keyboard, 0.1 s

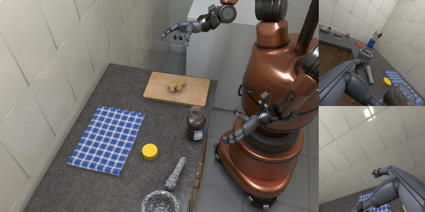R 23 703 927, -54 24 -81, -82 5 57, 81, tips 13 -11 103, 20 89 104, 5 90 105, -9 34 55. L 207 935 715, -90 22 38, 37 -9 92, 81, tips 13 31 89, 18 -110 90, 3 -110 91, -11 -111 88. Camera 1106, -4 75 65, 100 5 0

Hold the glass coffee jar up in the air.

L> a4 f9 w8 k1 e1
